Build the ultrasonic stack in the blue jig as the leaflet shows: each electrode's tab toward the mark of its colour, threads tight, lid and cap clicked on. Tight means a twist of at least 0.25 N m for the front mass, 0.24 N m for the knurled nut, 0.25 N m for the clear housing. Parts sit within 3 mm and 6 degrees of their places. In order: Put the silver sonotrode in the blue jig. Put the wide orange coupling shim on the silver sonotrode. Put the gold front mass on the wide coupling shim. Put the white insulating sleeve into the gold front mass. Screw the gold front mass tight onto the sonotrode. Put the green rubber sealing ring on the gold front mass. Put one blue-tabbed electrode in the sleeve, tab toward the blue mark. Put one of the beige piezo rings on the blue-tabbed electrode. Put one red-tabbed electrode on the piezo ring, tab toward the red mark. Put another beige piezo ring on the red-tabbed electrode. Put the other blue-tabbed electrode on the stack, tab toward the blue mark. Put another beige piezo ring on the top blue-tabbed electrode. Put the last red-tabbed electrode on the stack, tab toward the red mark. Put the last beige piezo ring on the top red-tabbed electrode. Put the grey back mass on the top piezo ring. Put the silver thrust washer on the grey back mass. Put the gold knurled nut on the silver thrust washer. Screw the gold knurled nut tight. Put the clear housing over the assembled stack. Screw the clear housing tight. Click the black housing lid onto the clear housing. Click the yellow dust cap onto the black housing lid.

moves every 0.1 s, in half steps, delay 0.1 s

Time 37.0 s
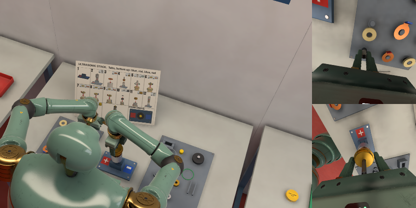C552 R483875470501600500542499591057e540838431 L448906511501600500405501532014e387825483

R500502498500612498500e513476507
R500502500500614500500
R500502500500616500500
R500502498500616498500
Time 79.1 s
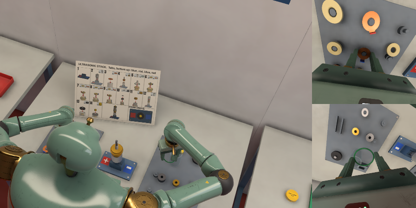C552 R540875464501600500404502473058e580812402 L423909499500600500593500463036e360841466

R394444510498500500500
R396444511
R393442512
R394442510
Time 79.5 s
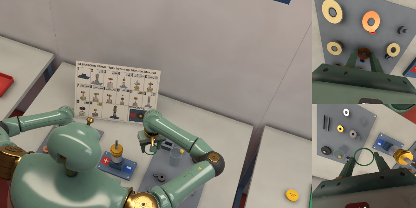C552 R518864466502600500404502473058e572805417 L423909499500600500593500463036e360841466

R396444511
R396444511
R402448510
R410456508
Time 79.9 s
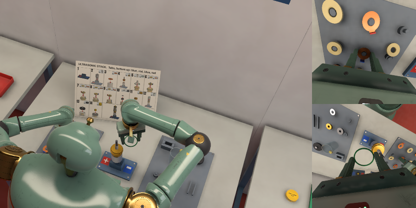C552 R496852469502600500404502473058e558795430 L423909499500600500593500463036e360841466

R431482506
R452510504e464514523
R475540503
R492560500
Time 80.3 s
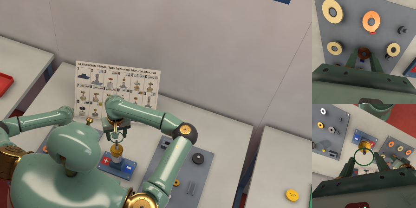C552 R482850470502600500404502473058e547791437 L423909499501600500593499463036e360841466

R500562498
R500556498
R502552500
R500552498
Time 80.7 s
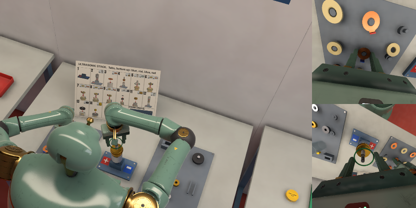C552 R482863470502600500404502473058e546800439 L423909499501600500593499463036e360841466

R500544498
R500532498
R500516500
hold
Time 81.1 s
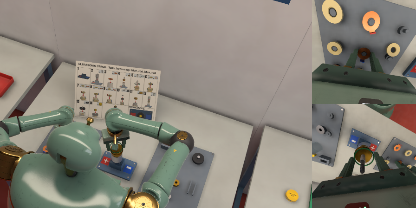C552 R482871470502600500404502473058e546806438 L423909499501600500593500463036e360841466

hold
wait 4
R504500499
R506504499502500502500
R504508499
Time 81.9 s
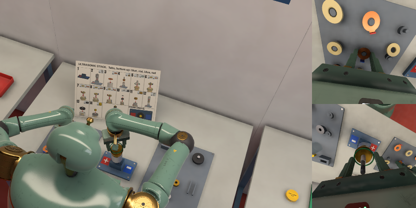C552 R483872470502600500404502473058e546806438 L423909499501600500593499463036e360841466

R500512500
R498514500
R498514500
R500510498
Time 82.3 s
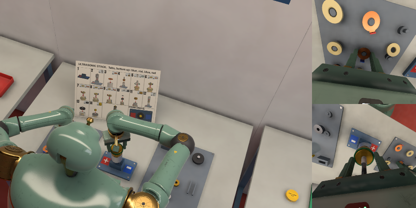C552 R483874470501600501404501473058e547809438 L423909499501600500593499463036e360841466

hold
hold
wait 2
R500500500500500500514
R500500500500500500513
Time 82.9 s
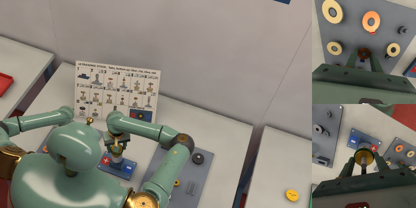C552 R483875470501600501404501473058e547809438 L423909499501600500593499463036e360841466

hold
hold
R500492498
R500482498
R500462498
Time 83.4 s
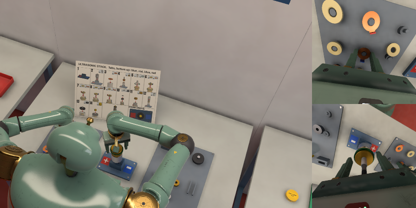C552 R483875470501600501404501473071e547809438 L423909499501600500593499463036e360841466

R500438498
R505416497e507446497 L500492498
R513406495500498500500e512440492 L500482500
R527418489500496500485e522446484 L502460498500498500500
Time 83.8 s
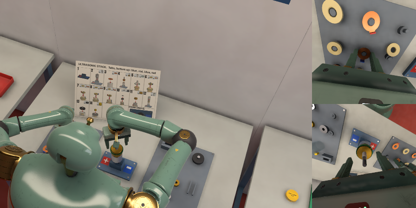C552 R484863470501600501404501473071e548801438 L423909499501600500593499463036e360841466

R542446484498494500500e534464476 L505436497500496500500
R559484480498494500500e548496467 L520416492500484500500
R570522476498492500500 L543410480498468500500
R577554475498492500500 L563414471498454500500
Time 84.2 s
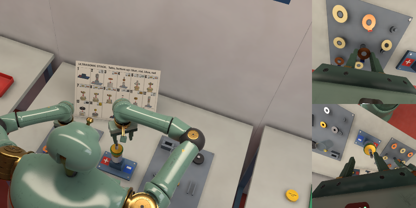C552 R492851467501600501405501470056e555794433 L424897498501600500595499468036e358836468

R576572477500492500500 L575424463500442502500
R572580477500492498500 L582430458500436502500
R570584476500492498500 L587432457498434500500
R570584478500492500500 L587432457498436500500
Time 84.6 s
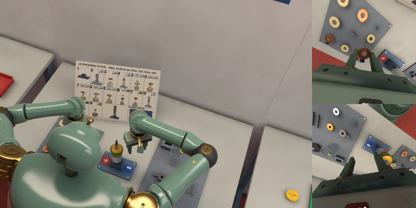C552 R507865463501600500407501464056e567805422 L439881491501600500600499506036e368830476

R570584478500494500500 L587432457500436500500
R570584478500494500500 L585432457500436500500
R570584478500492500500 L585434457498434500500
R566578479500492498500 L585434457498434500500
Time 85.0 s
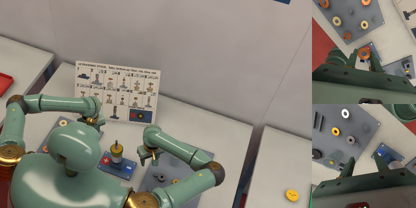C552 R522883458501600500409501459056e575816410 L456867483500600501586499550036e385818485

R559570480500494498500 L585432457500434500500
R546554485502496500500 L576438459500440500500e582434501
R531536490502496500500 L567446463498448500500e571446495
R515518495 L551468472498460498500
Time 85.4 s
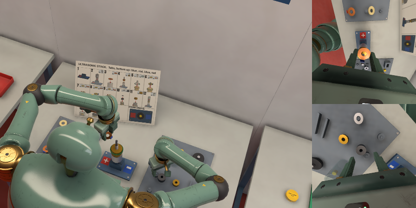C552 R535898454501600499411500455056e578823401 L474853474500600500555500584036e403803487

R505506497 L532496482500472498500
L519518490500484500500
L507526495
R500500500 L500522498
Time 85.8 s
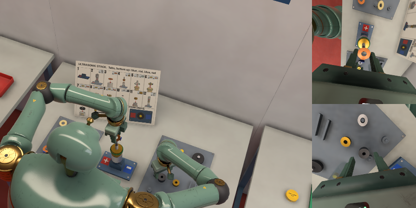C552 R537900454501600500411501454056e578824399 L482851470500600500535500594036e412799486

hold
hold
hold
hold
L500500500
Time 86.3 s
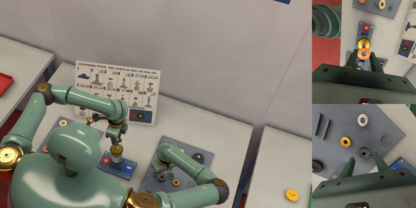C552 R537901454501600500411501454056e578824399 L482854470500600500535500594036e412801486

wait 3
L498500498500500498500
L498502500
L498510500
L500518500
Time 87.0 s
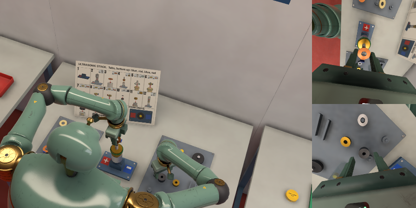C552 R537901454501600500411501454056e578824399 L482854470501600500535500594036e411802486

L500530498
L500538498
L498534498
L498524500
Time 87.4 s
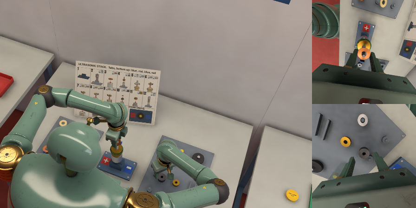C552 R537901454501600500411501454056e578824399 L482860470500600500535500594036e412806486

hold
L500504500
hold
hold
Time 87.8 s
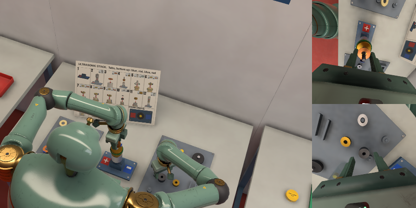C552 R537901454501600500411501454056e578824399 L482864470501600500535500594036e411808486

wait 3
L500504498
L500512498
L498524500
L498530500
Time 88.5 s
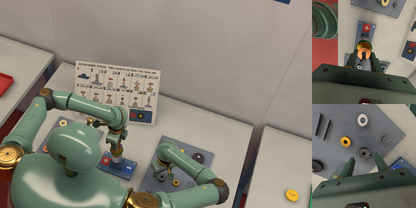C552 R537901454501600500411501454056e578824399 L482866470500600500535500594036e412809485

L498530498
L500522498
L500512498
L500504500
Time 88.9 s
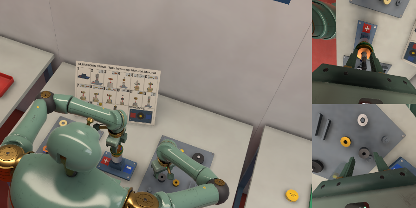C552 R537901454501600500411501454056e578824399 L482871470500600500535500594036e411813485

hold
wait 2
L498498498500500500514
hold
hold
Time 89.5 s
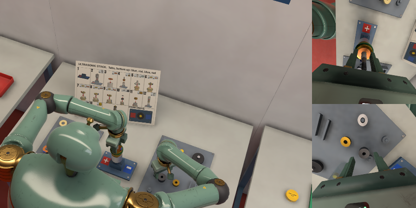C552 R537901454501600500411501454056e578824399 L482872470501600500535500594043e411814485

L500500500
L500494500
L500484500
L496470501500500500506
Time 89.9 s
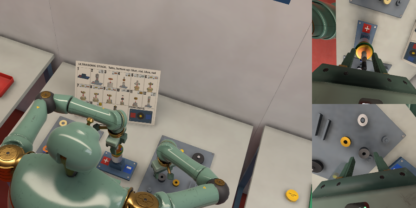C552 R537901454501600500411501454056e578824399 L482871470501600500535500594050e411813485

L489460502e493478505
L477468503
L460492506
L439520509
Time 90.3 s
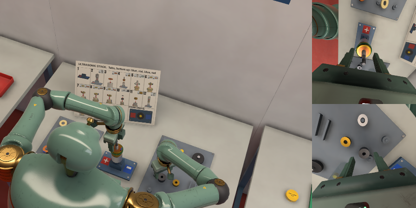C552 R537901454501600500411501454056e578824399 L479864470501600500535500594056e409809486

L419540514
L409548515
L407550515
L405550515
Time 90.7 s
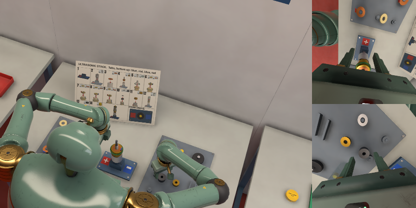C552 R537901454501600500411501454056e578824399 L462873473501600500535500594056e393814486

L405552515e401538473
L405552515
L405552515
L403552514
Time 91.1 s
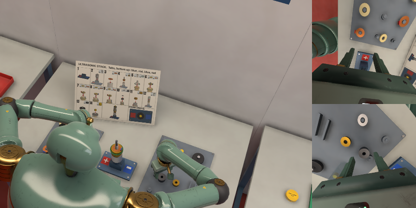C552 R537901454501600500411501454056e578824399 L442884476501600499535500594056e373821481

L403552514
L409548513
L422542512
L439532509
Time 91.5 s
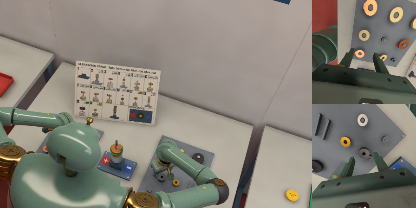C552 R537901454501600500411501454056e578824399 L423894479501600499535500594056e355824472

L460520506
L477510503
hold
hold
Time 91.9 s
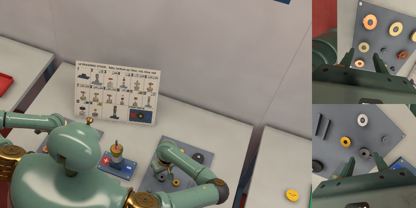C552 R537901454501600500411501454056e578824399 L416898480501600500535500594056e348824466

hold
hold
L500500500
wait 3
L498510498
L498524498
L498538498
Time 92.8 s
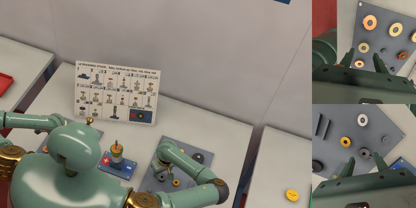C552 R537901454501600500411501454056e578824399 L416899480501600500535500594056e348824466

L500542498
L500536498500502500500
L500524500
L498512500
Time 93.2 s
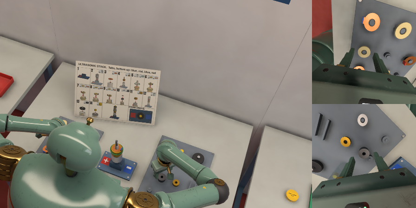C552 R537901454501600500411501454056e578824399 L416907480501600499535500594056e349828466

hold
hold
L500498498500500500476
hold
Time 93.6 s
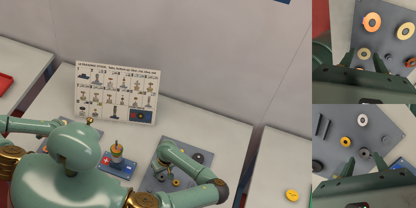C552 R537901454501600500411501454056e578824399 L415909480501600500535500594056e349828466

hold
L500500500
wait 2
L500488500
L500472500
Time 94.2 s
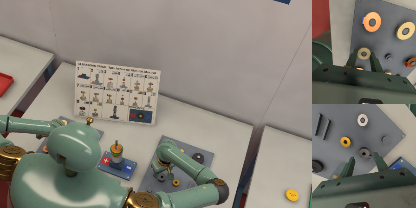C552 R537901454501600500411501454056e578824399 L416909480501600499535500594036e349828466

L506448499
L519430498
L546422493
L572424489500500500500
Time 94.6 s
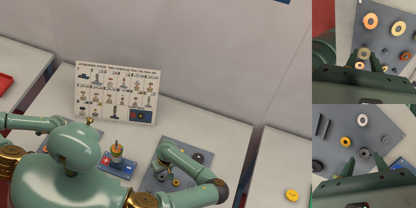C552 R537901454501600500411501454056e578824399 L417899480501600500535500594036e349825467

L587428486
L591430485
L591430485
L591428485
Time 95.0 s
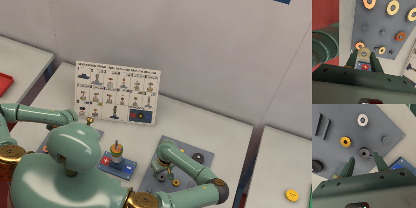C552 R537901454501600500411501454056e578824399 L433884478501600500535500594036e361821476

L593428485
L593430485
L591430485
L589430484
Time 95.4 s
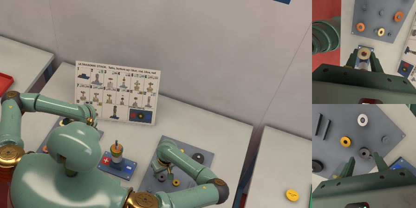C552 R537901454501600500411501454056e578824399 L452869475500600500535500594036e381813485

L589430484
L589432484
L579438486
L564452487
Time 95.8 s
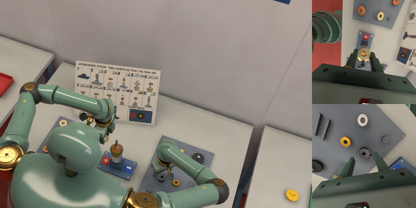C552 R537901454501600500411501454056e578824399 L471855472500600500535500594036e401802487

L545482491
L528508496
L513524499
L502524498
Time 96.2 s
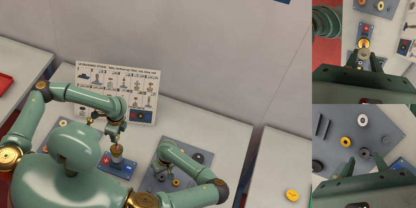C552 R537901454501600500411501454056e578824399 L481850470500600500535500594036e411798486

L498516498
hold
hold
hold
